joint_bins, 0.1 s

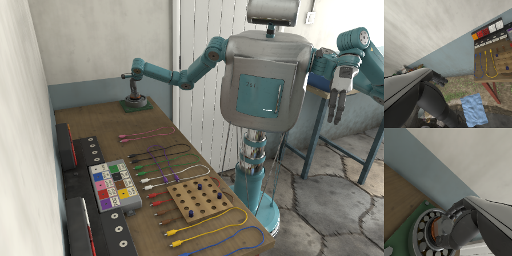R joints -21 34 72 93 0 -104 71, 26 -741 931, 0 0 -100, -76 -65 0, 44, tips 13 16 125, 22 74 125, 5 77 126. L joints 83 50 -42 113 65 -107 46, 489 264 1215, 0 0 -100, -100 0 0, 96, tips 15 12 123, 21 -106 124, 4 -106 125. Torso joints 355. Base. Camera 1377 138 1578, -82 -30 -49, -36 93 3

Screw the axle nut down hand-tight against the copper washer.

128 128 128 128 128 128 128 77 128 128 128 128 128 128 128 128 128 128 128 128 128 128 128 128 255 128 128 128 128 128 128 128 128 128 128 128 128 128
